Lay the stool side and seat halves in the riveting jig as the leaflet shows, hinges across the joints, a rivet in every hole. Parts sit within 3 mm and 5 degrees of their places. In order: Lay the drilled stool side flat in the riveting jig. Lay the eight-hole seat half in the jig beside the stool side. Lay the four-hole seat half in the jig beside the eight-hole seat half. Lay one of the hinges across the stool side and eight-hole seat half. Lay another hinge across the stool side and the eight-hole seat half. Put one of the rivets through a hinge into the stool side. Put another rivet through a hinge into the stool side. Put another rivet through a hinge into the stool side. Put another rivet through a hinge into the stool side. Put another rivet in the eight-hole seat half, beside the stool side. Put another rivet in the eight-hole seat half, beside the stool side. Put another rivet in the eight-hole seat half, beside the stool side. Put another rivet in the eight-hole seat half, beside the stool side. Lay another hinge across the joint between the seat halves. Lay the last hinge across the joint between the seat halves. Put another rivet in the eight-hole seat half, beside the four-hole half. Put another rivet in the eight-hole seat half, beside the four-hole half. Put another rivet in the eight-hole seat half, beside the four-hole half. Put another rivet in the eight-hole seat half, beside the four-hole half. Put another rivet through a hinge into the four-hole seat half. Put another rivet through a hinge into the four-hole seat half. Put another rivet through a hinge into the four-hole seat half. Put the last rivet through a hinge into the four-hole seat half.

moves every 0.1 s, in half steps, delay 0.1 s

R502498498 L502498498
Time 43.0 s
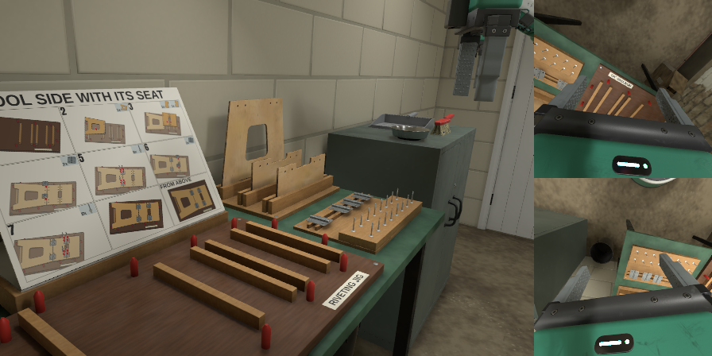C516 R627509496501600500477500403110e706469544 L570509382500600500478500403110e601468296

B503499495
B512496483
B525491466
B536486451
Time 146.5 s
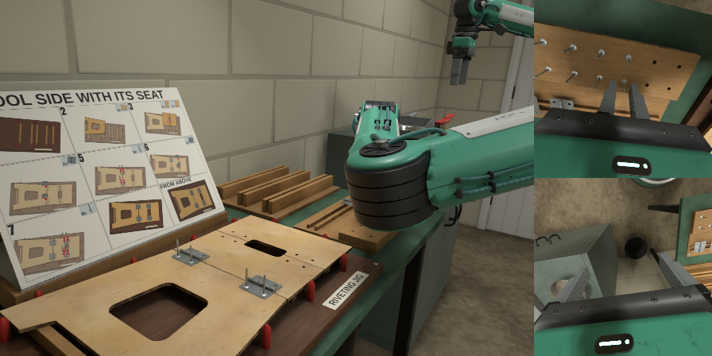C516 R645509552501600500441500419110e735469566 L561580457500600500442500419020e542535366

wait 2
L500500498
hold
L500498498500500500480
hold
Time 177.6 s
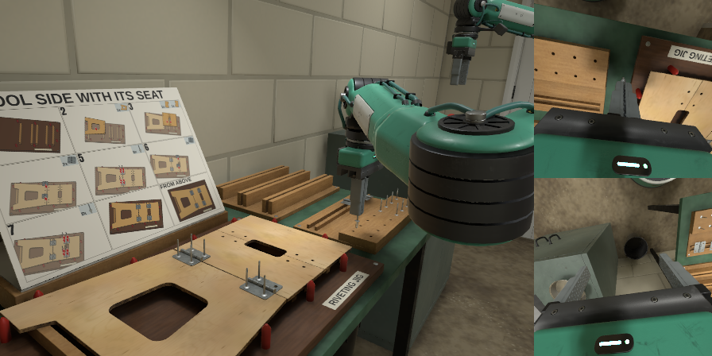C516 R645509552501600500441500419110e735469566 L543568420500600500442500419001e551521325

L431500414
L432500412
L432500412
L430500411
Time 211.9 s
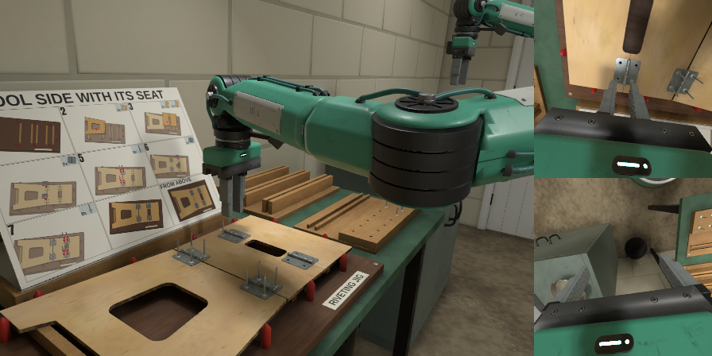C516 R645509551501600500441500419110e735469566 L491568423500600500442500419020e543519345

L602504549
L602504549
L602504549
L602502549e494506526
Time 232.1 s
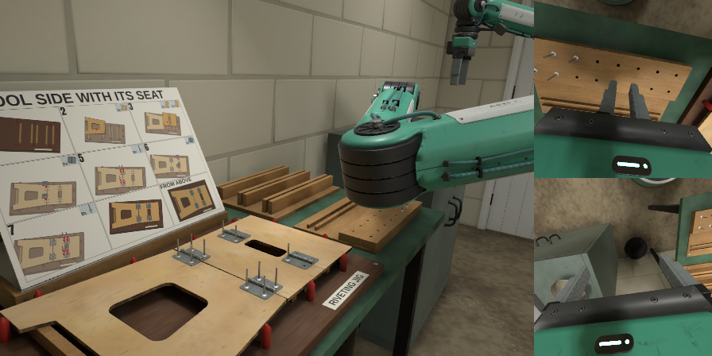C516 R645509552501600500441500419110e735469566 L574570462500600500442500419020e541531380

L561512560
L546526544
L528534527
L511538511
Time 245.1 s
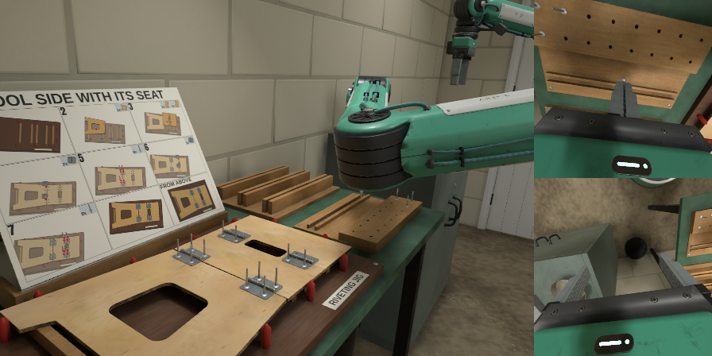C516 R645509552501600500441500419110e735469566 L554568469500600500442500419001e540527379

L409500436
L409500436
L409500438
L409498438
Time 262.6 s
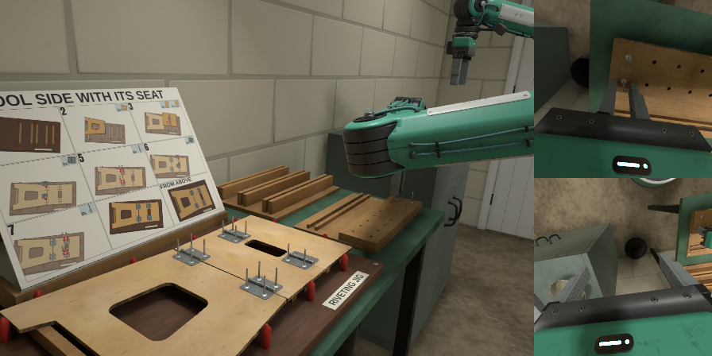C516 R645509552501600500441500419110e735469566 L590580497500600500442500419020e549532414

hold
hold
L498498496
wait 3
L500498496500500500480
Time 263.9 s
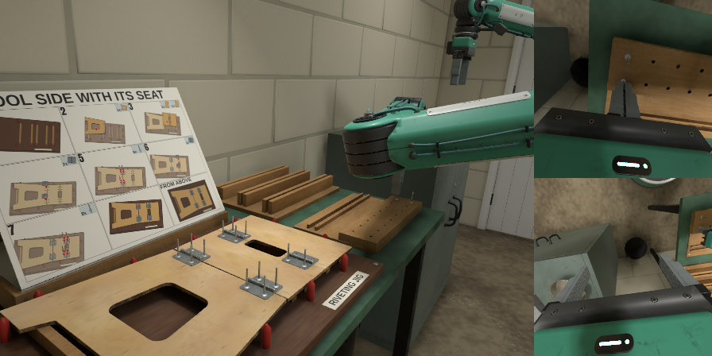C516 R645509552501600500441500419110e735469566 L590580497500600500442500419001e549532414

L500482498
L502468498
L499460492
L479452470
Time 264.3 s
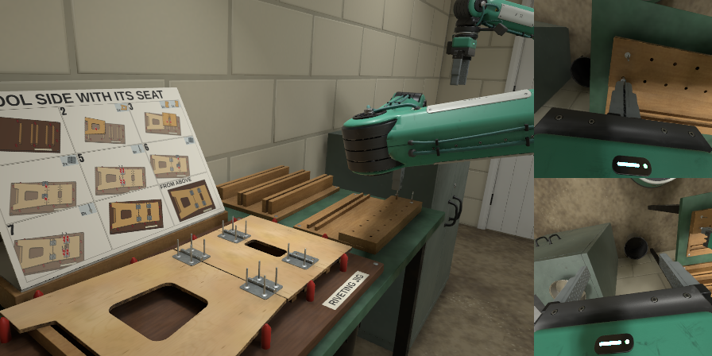C516 R645509552501600499441500419110e735469566 L590575497500600500442500419001e549529414

L457452442
L443466421
L434482412e468486403
L432494410
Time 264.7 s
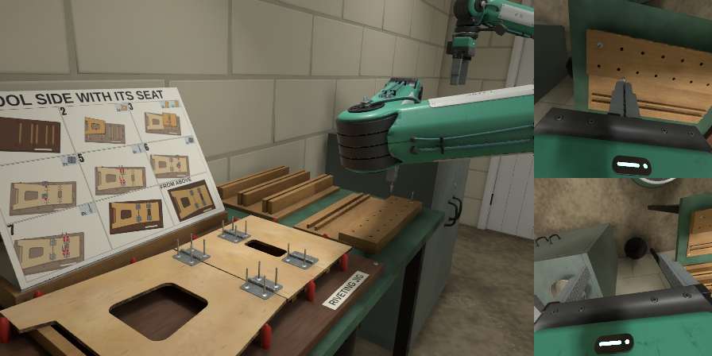C516 R645509552501600500442500419110e735469566 L578568482500600500442500419001e542526398

L434496410
L434500408
L432500408
L432500410
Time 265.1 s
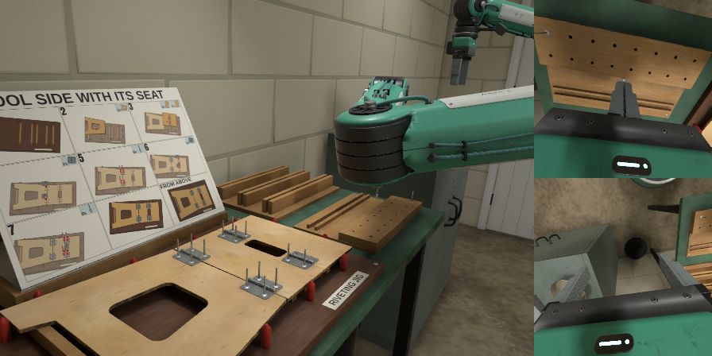C516 R645509552501600499441500419110e735469566 L564568464500600500442500419001e539525375

L432498410e503484396
L432500410
L432500410
L432500408
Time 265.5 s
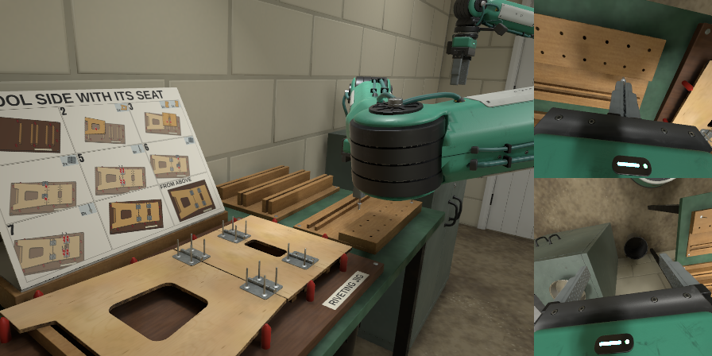C516 R645509552501600499441500419110e735469566 L549568445500600500442500419001e541522353

L432498408
L434500410
L432500410
L432500410e531482424
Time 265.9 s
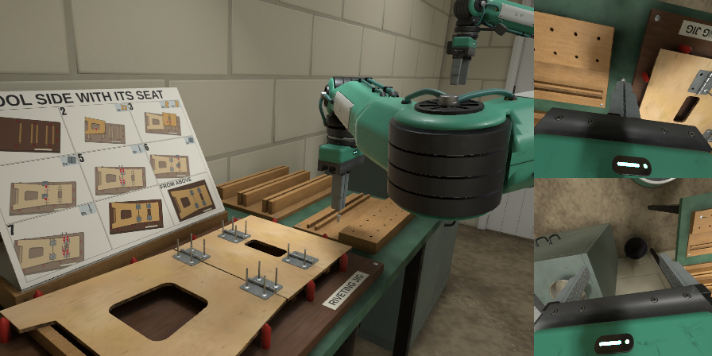C516 R645509552501600500441500419110e735469566 L535568426500600500442500419001e547519334

L434498410e530478434
L437498414e529482442
L441498418e526488454
L452498435e521490464
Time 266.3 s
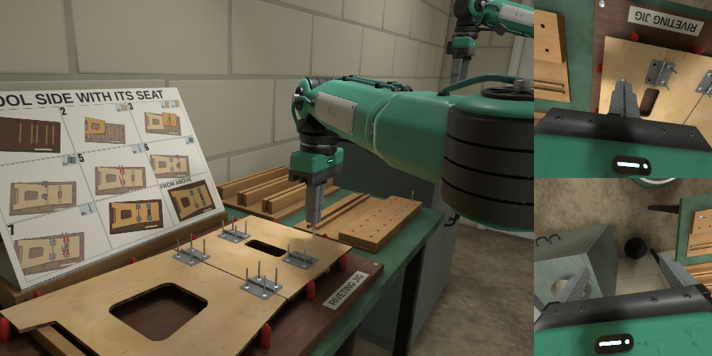C516 R645509551501600500441500419110e735469566 L521568408500600500442500419001e553516321

L462500450
L480498472
L495498490
hold
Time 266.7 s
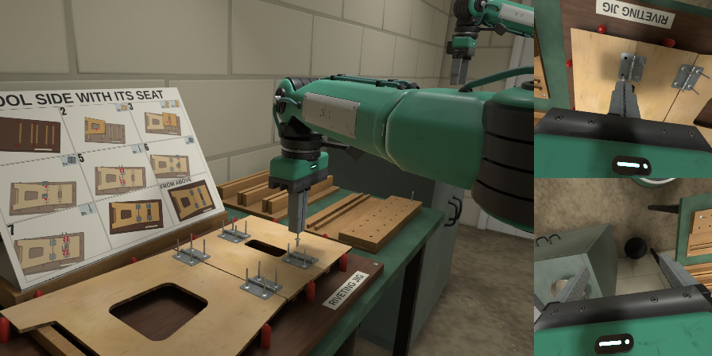C516 R645509551501600500441500419110e735469566 L516568401500600500442500419001e555514317

hold
hold
hold
L504498502
hold
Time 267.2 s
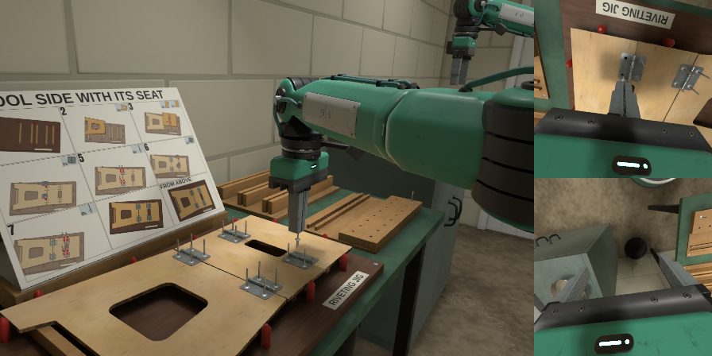C516 R645509551501600500441500419110e735469566 L516568402500600500442500419001e555514317

hold
hold
L502508500500500500509
L502516500
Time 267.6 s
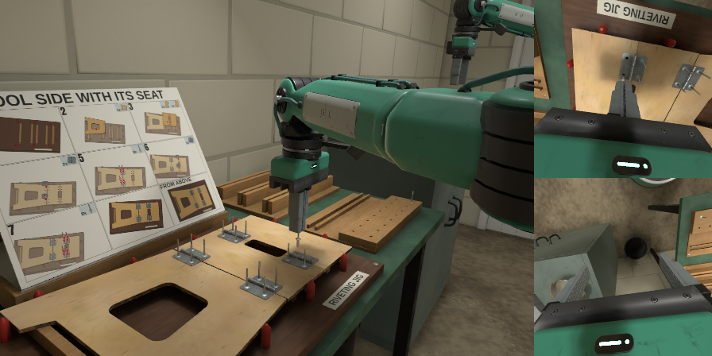C516 R645509551501600500441500419110e735469566 L516569402500600500442500419001e555515318

L500516498500500500509
L500512498500500500509
L502512498500500500509
L502512500500500500509
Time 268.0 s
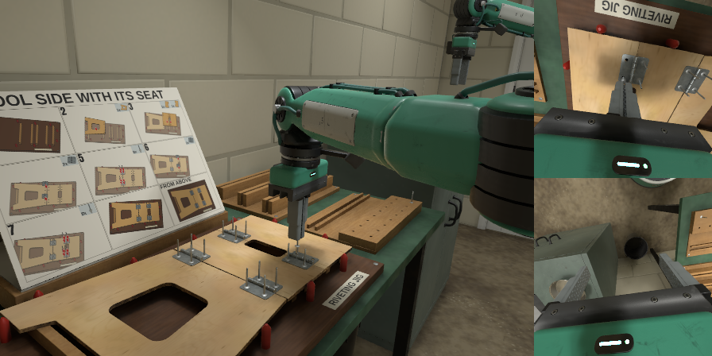C516 R645509551501600500441500419110e735469566 L516572402500600500442500419002e555516318

L502512500500500502509
L502512500
L502508498500500500509
hold
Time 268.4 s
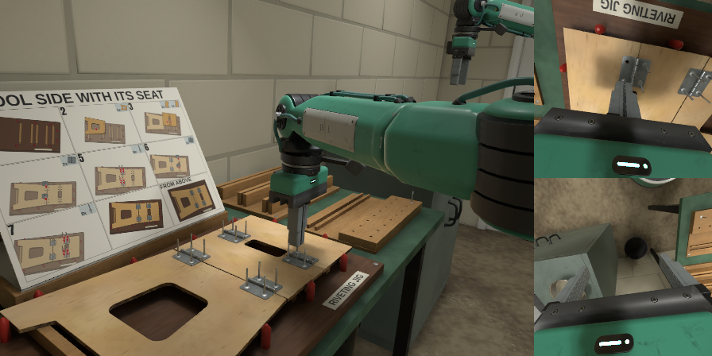C516 R645509551501600500441500419110e735469566 L516575402500600500442500419002e555516318

hold
hold
L502498500500500500514
hold
hold
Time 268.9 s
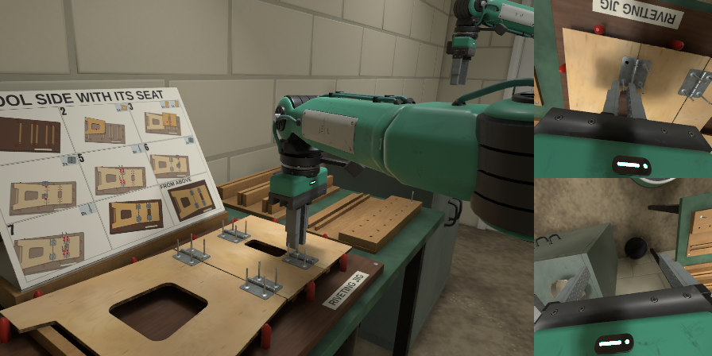C516 R645509551501600500441500419110e735469566 L516575402500600500442500419016e555516318

hold
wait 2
L502476498
L506458503502500500504
L528458527
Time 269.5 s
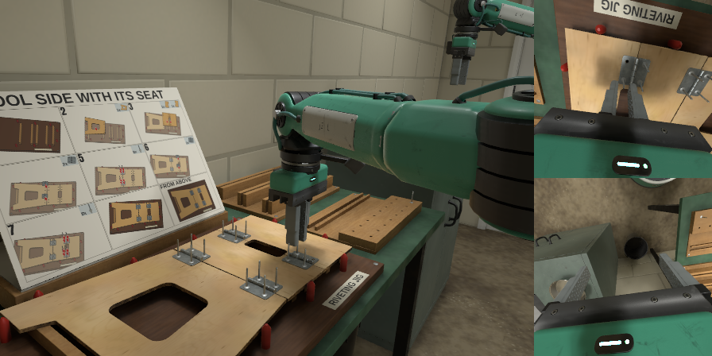C516 R645509551501600500441500419110e735469566 L516571402500600500442500419020e555515318

L551472555
L570486574
L575496581e469512555
L577502581e466508565
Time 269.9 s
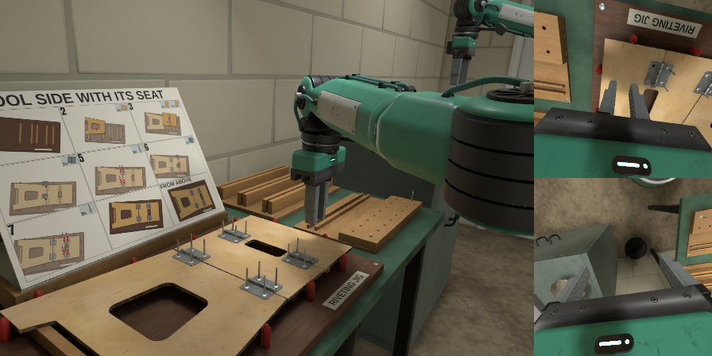C516 R645509552501600500441500419110e735469566 L529568416500600500442500419020e551517325

L575502581e468514569
L575502581500500500500e469520574
L575502581e471520582
L577502581e472518588
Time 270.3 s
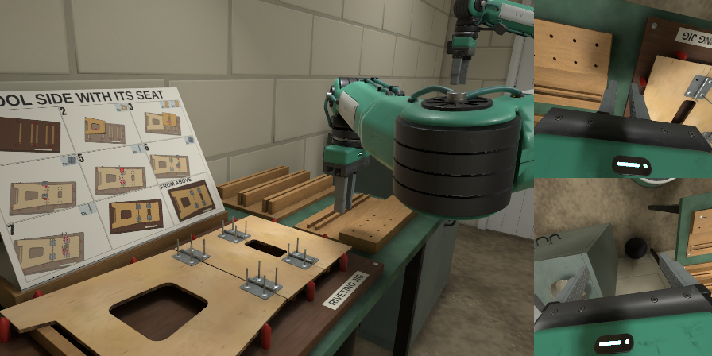C516 R645509552501600500441500419110e735469566 L545569433500600500442500419020e544520341

L577500581
L577502581
L575502579
L575502579
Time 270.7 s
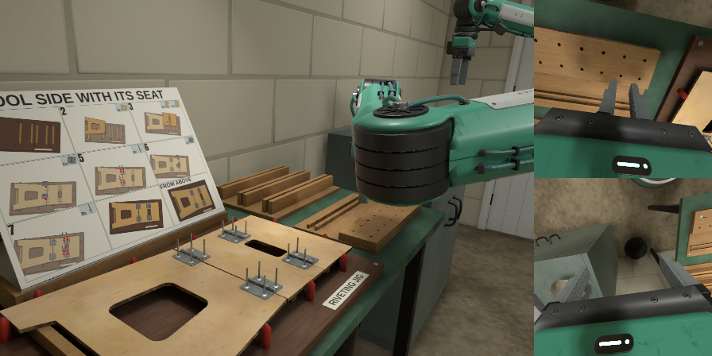C516 R645509552501600500441500419110e735469566 L560569450500600500442500419020e540524361

L575502579
L577502581e500512608
L577502581e506506611
L575502581
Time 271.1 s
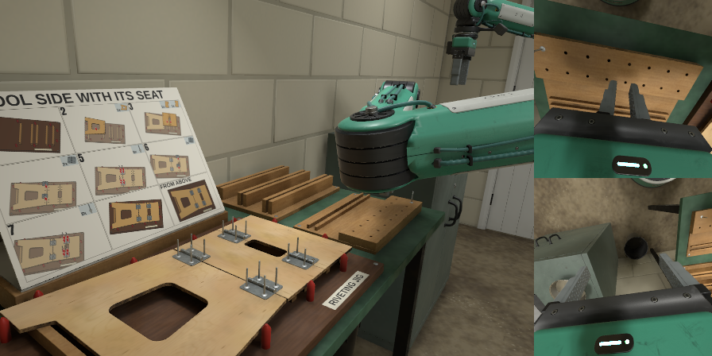C516 R645509552501600500441500419110e735469566 L576570468500600500442500419020e540527383

L573502579
L574502577
L572504573
L559512561
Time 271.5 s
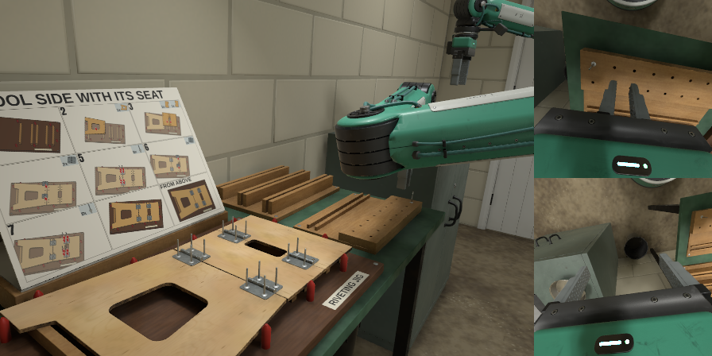C516 R645509552501600500441500419110e735469566 L592571484500600500442500419020e545529405

L544524546
L526534526
L513538511
L504530500
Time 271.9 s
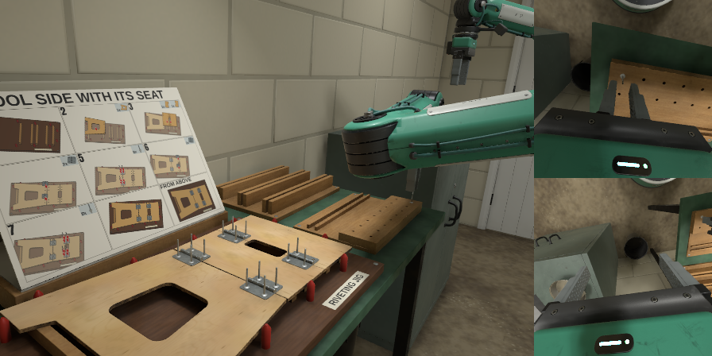C516 R645509552501600500442500419110e735469566 L598577492500600500442500419020e549533413

L500520498
L500510498
hold
hold
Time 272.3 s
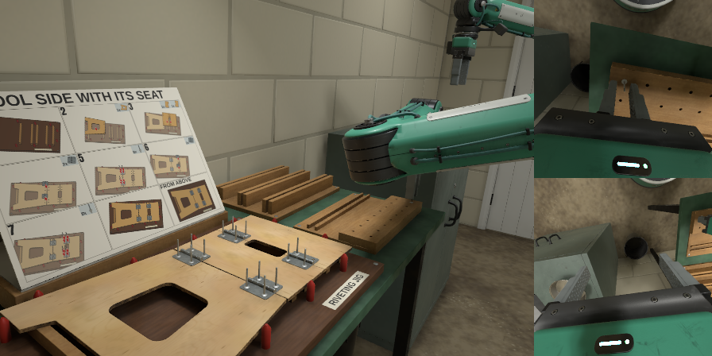C516 R645509552501600500441500419110e735469566 L598580492500600500442500419020e550534413

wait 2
L498498496
L499498494e498494500
Le498494500
hold
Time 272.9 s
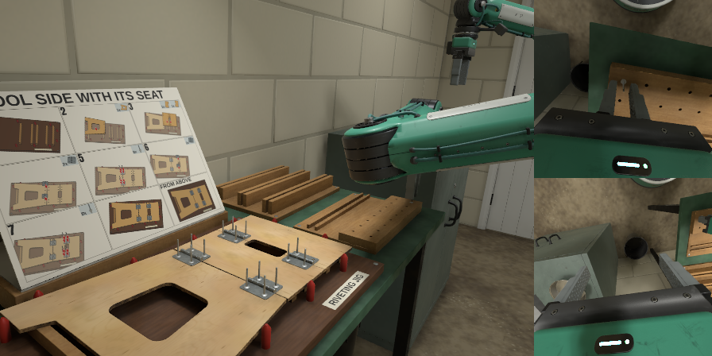C516 R645509552501600499441500419110e735469566 L598580491500600500442500419020e549534412

hold
L500498498500500500480
hold
hold
hold
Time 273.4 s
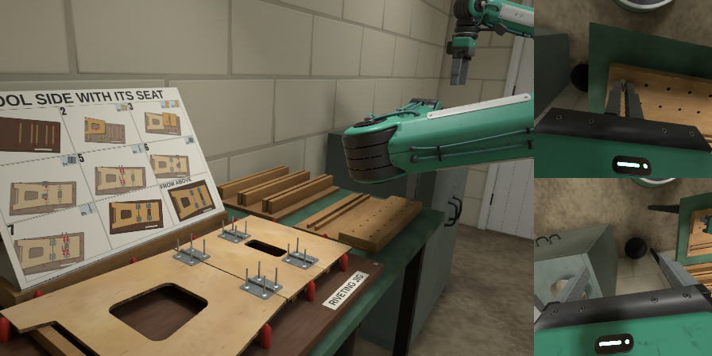C516 R645509552501600500441500419110e735469566 L598580491500600500442500419001e549534413

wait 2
L500490498
L500482498
L500470496
L497460492
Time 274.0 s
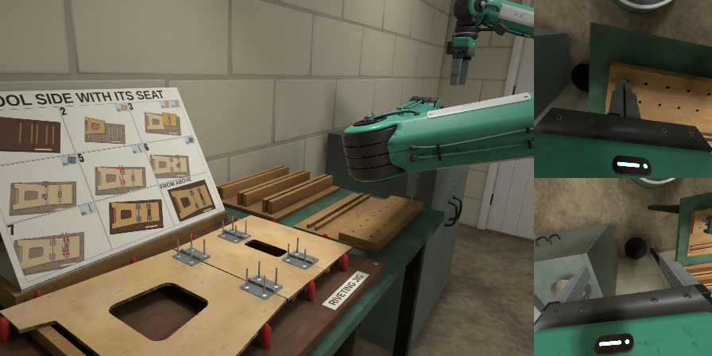C516 R645509552501600500441500419110e735469566 L598578491500600500442500419001e549532413

L479452470
L457452444
L441466422
L434482412
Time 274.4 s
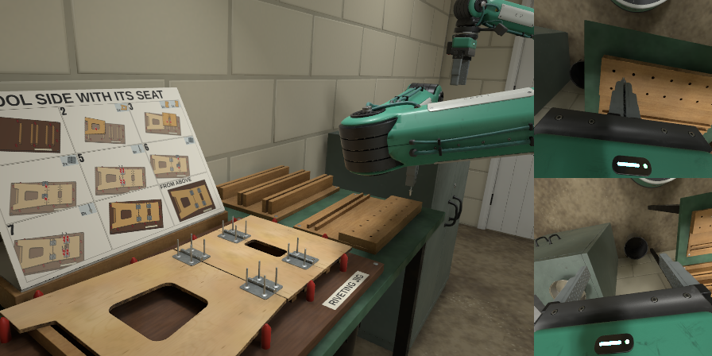C516 R645509552501600499441500419110e735469566 L592569484500600500442500419001e544528402

L430496407e474486391
L430498409
L432498412
L432500412
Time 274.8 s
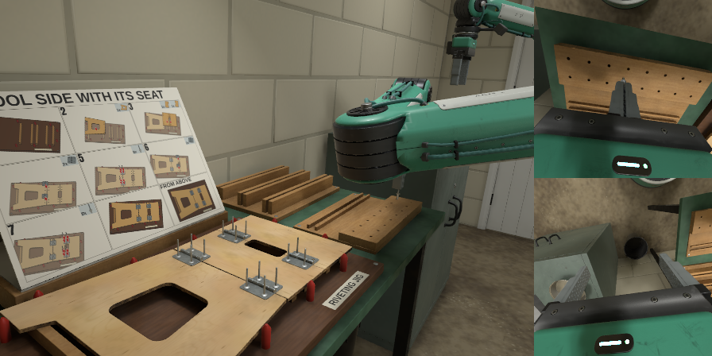C516 R645509552501600499441500419110e735469566 L577568465500600500442500419001e539526378

L430500407
L430500407
L430500409
L432500412
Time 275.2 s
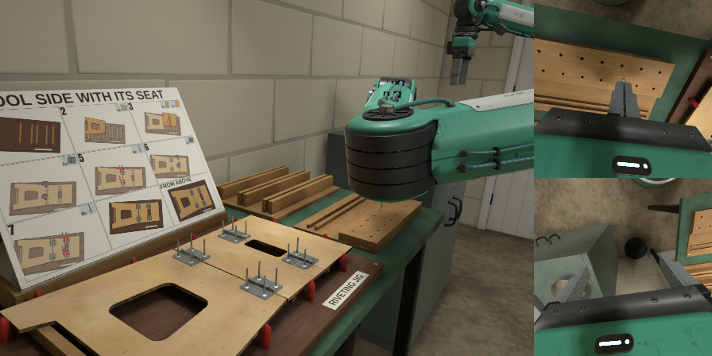C516 R645509552501600500441500419110e735469566 L562568447500600500442500419001e541524354

L432500412e525480402
L432498412e529476404
L430498409e532474410
L432500410
